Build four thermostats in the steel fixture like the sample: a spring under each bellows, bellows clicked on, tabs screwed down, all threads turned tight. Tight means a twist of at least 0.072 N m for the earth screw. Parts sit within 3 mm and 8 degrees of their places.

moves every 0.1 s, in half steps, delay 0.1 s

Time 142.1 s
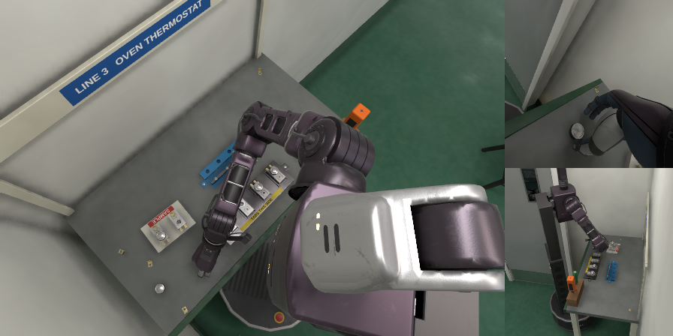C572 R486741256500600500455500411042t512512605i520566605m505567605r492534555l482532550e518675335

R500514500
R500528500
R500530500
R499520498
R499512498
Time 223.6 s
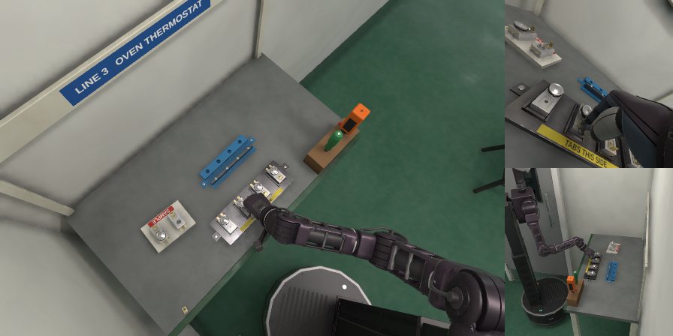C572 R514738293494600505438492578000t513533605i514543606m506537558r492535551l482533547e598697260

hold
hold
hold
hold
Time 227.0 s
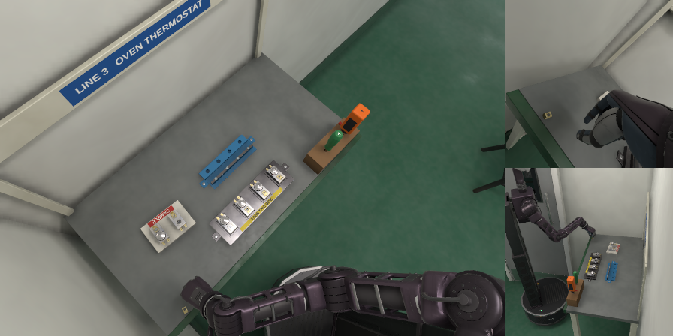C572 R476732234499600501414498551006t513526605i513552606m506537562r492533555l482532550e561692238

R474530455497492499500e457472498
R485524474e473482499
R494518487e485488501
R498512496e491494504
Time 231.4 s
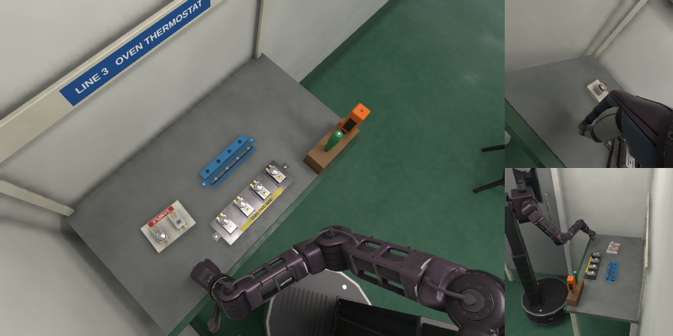C572 R481733245500600500419500559000t512533605i515543606m506537559r492534552l482533547e562687261

R534486562500514500500t502504499m500500499e500442598
R545488581502518499500e503424614
R558490603501522497500e526434603
R560496604499524498500e547458575
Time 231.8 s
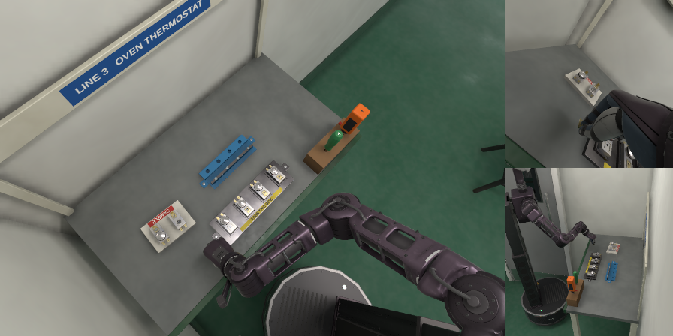C572 R491730262499600501428499569000t513533605i515543606m506537558r492534552l482533547e565678278

R555504593499522498500e551476551
R540520565500516500500e540490528
R522530536500508500500
R508530512
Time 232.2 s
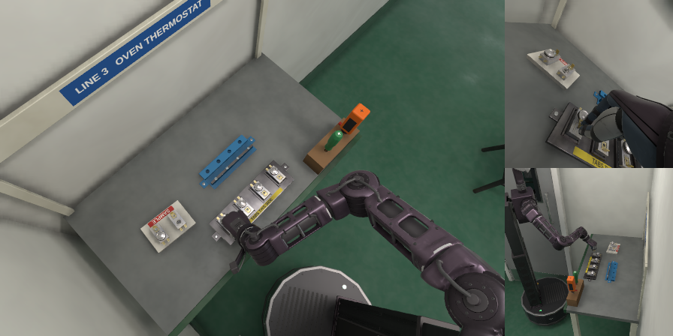C572 R500731278500600500437500577000t513533605i515543606m506537558r492534552l482533547e575672290

R501522502
R499514498
R501508497
hold
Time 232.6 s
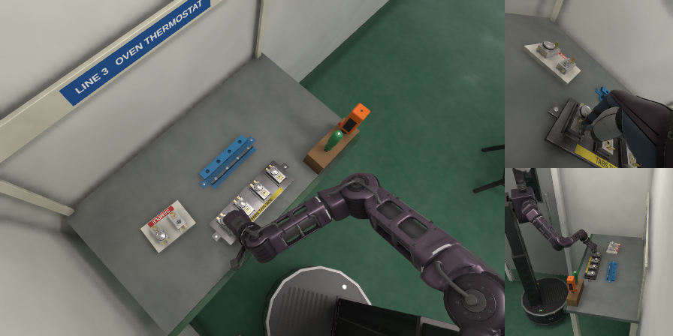C572 R501736280500600500438500578000t513533605i515543606m506537558r492534552l482533547e576674289

hold
hold
R499500498
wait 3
R501500497506508504500
R502500495512512507500
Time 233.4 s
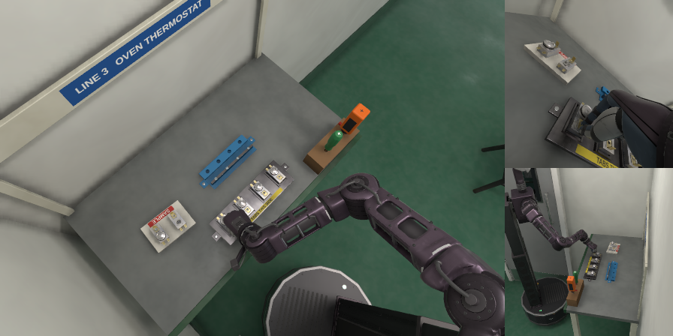C572 R501737280500600500438500578000t513533605i515543606m506537558r492534552l482533547e576674289

R502502495510510506500
R500502496
R501504497
R501504497
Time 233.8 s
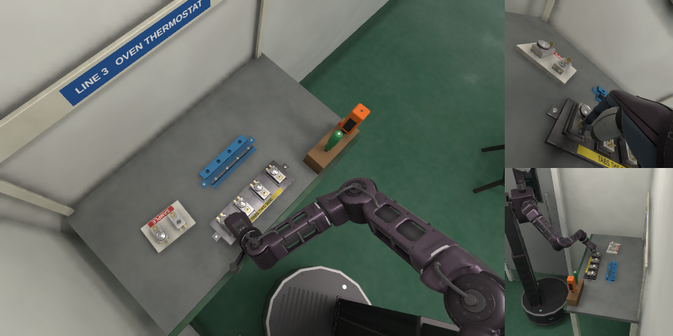C572 R501737280496600505443494582000t513533605i515543606m506537558r492534552l482533547e575676287

R501504497
hold
R499502498
hold
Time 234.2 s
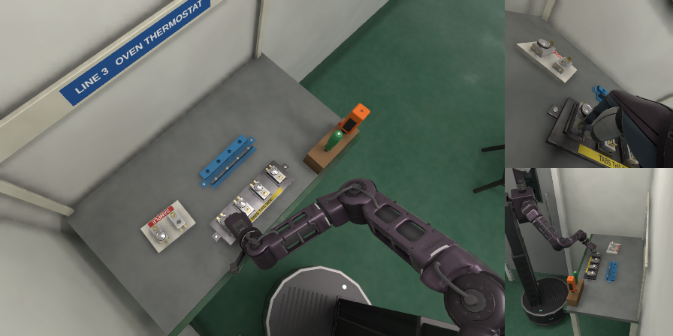C572 R501738279496600506443493582000t513533605i515543606m506537558r492534552l482533547e575676287

hold
hold
hold
Re505506496
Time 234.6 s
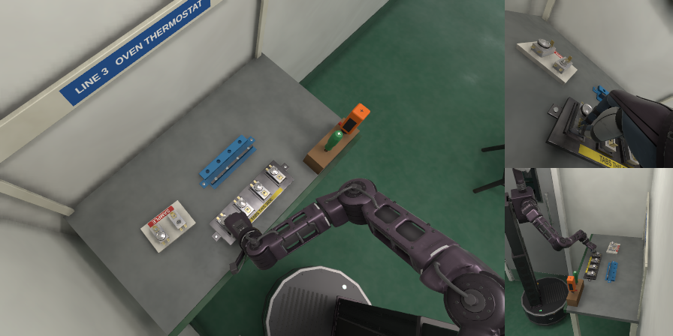C572 R501738279497600505443494582000t513533605i515543606m506537558r492534552l482533547e575676287

Rt500505498i500497499r500500499e516522483
Re524536471
Re527542463
Re527542459
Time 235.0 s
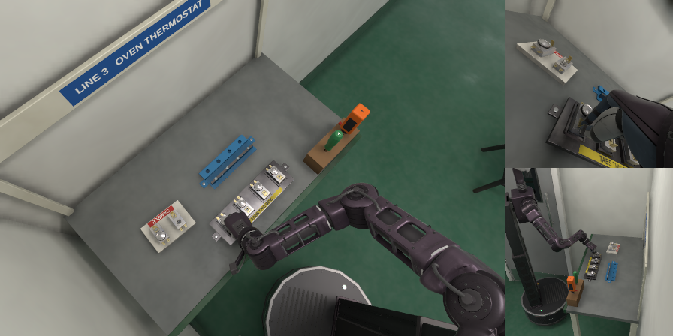C572 R501738279497600505443494582000t512533605i514543606m506537558r492534552l482533547e578680284

Re525542455
Re522540452
Re519538447
R501500497508500494500e504528452
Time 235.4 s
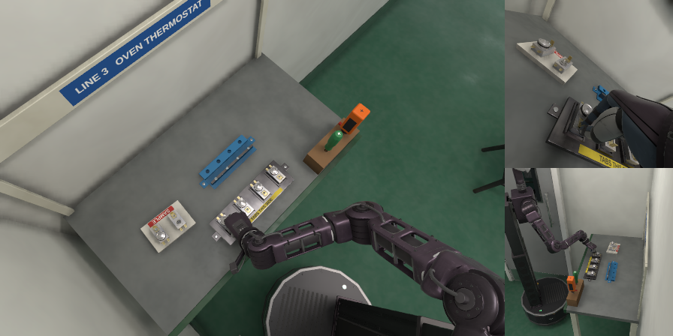C572 R501738280497600505442494582000t512533604i514543605m506537558r492534551l482533547e582688275

R496496495518500487500e486528434
R496498495517502485500e485528425
R500502496509502491500e493520443
hold
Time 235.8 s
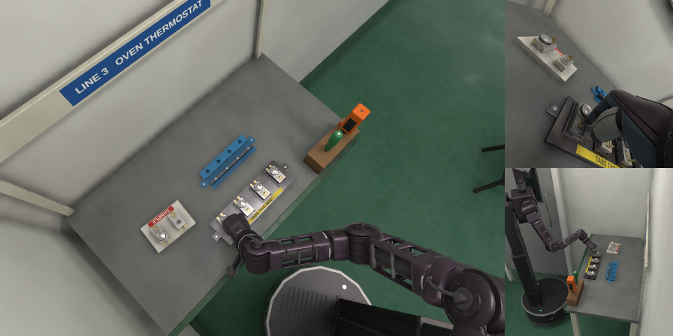C572 R501738280502599512442492581000t512533604i514543605m506537558r492534551l482533547e581695262

Re501506484
hold
Re500506480
R499500498
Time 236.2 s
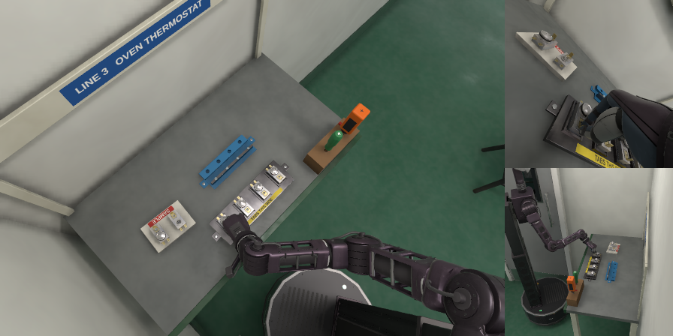C572 R501738280505599514442491581000t512533604i514543605m506537558r492534551l482533547e581696257

Re500506482
hold
hold
hold
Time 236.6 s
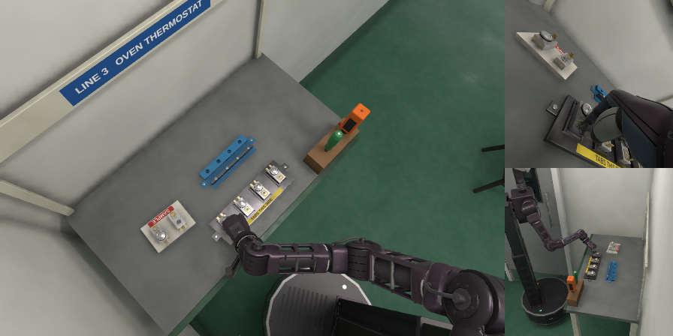C572 R501738280505599514442491581000t512533604i514543605m506537558r492534551l482533547e581697254

R499498498500502500500
R499496498497504499500
hold
R499500498
hold
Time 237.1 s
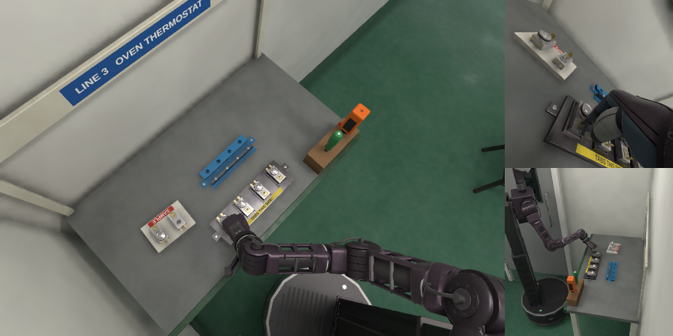C572 R501738280505599513444492582000t512533604i514543605m506537558r492534551l482533547e581697254

R499500498
hold
hold
hold
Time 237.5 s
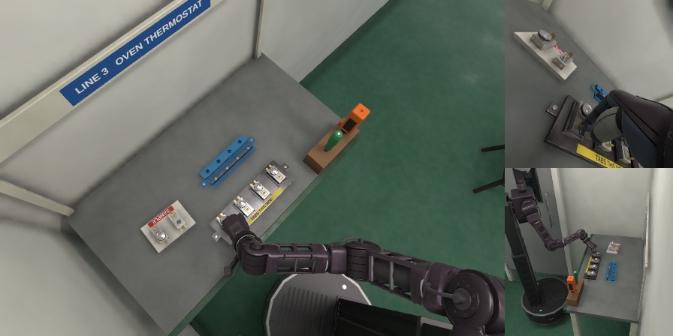C572 R501738280505599513444492582000t512533604i514543605m506537558r492534551l482533547e580697254

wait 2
Rt501502499i500499499
Rt499500500i500501500
Rt500498500i500502501
Rt500497500i499505501
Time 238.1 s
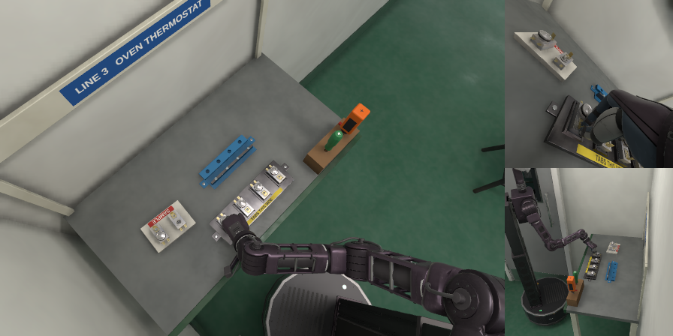C572 R501738280505599513444492582000t512531605i514542605m506537558r492534551l482533547e580697254

Rt501492500i499512500m500500501r500500501l500500501
Rt501494500i499509500m500500503r500500502
Rt500497500
Rr500500502l500500501
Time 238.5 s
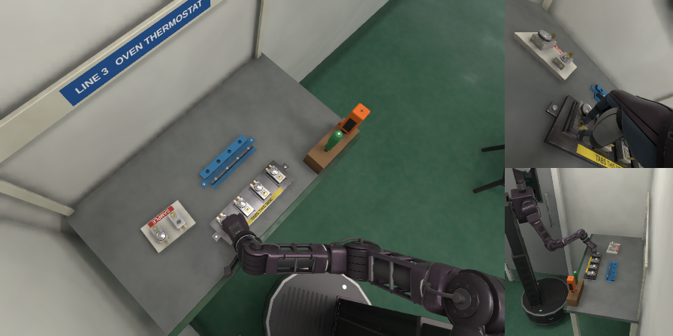C572 R501738280505599513444492582007t513525605i513552606m506537560r492534553l482533548e580697254

R501490497t500501500m500500502r500500502l500500501
R501476497l500500501
R499466498l500500501e499502489
R499464498e495506467
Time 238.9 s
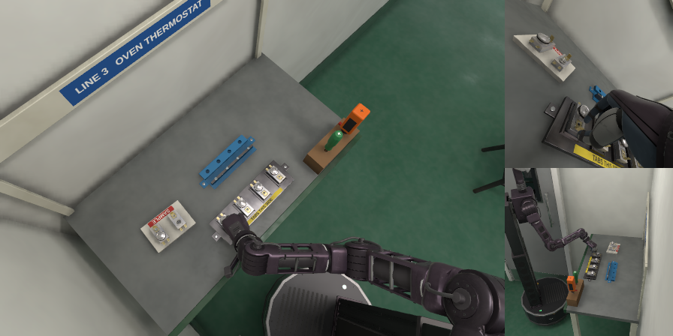C572 R501735280505599513444492582007t513526605i513553606m506537562r492534555l482533549e580697254

R501472497e495508462
Ri500499500l501500501e498504477
hold
R500500500
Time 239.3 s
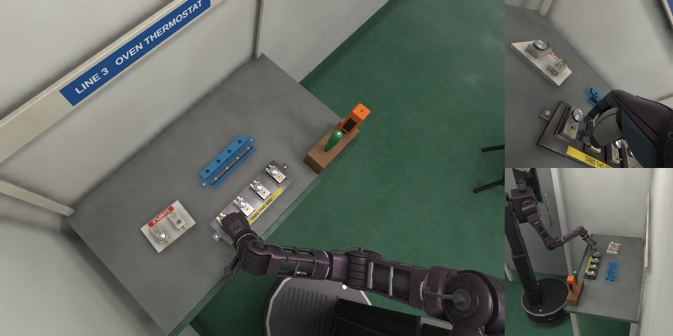C572 R501731279505599513444492582006t513526605i513553606m506537562r492534555l482533550e579698249

hold
Ri500501500
Rt500496501i499506501
Rt500485502i499518502
Rt500473501i499529500
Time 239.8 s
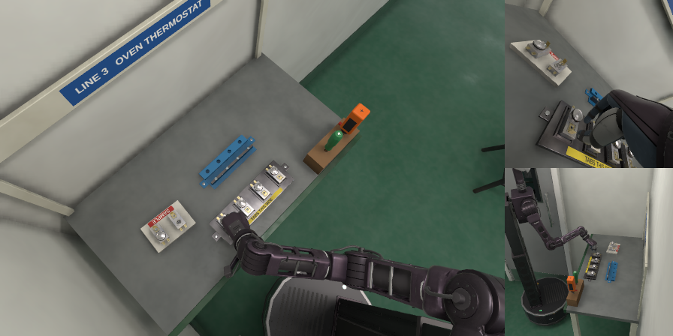C572 R501731280505599513444492582007t513525605i513554606m506537562r492534555l482533550e579698248

Rt500469498i500529497
Rt500477496i501520496
Rt500487497
hold
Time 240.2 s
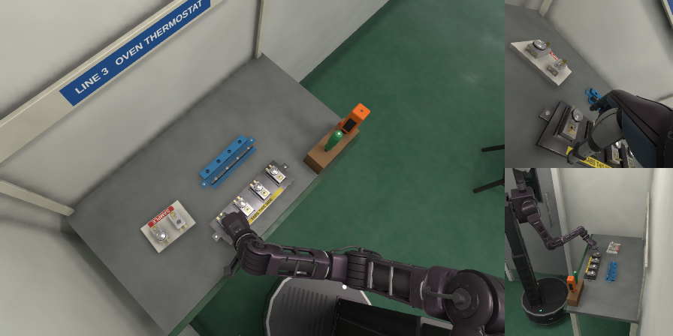C572 R501731280505599513444492582054t513495605i512586605m506537562r492534555l482533550e579698248

hold
B501500499
B505499492
B513496478
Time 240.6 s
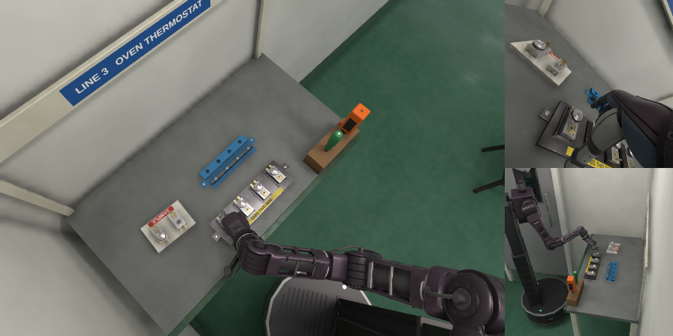C572 R501731280505599513444492582061t512489603i513589604m506537562r492534555l482533550e579698249

B524493461
B533490447
B540488436
B543486429
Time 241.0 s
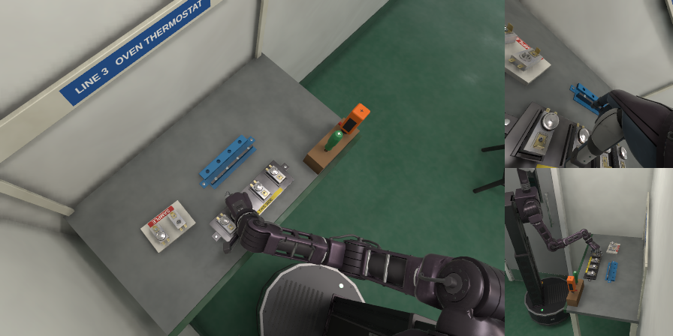C572 R503731294506599512452492587061t512489603i513589604m506537562r492534555l482533550e578698255

B545485425
B545485426
B541487432
B537489439
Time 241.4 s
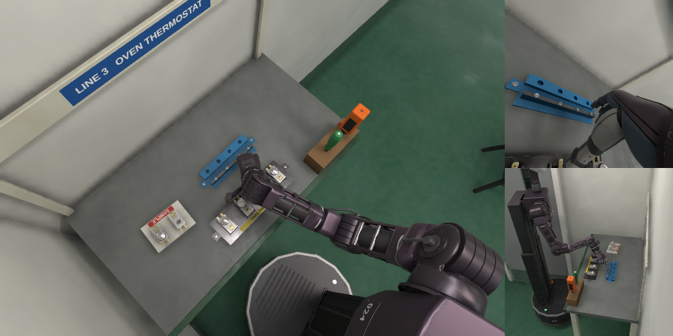C572 R511731328509599510474492596061t512489603i513589604m506537562r492534555l482533550e576698270

B528491453
B520494468
B510497483
hold
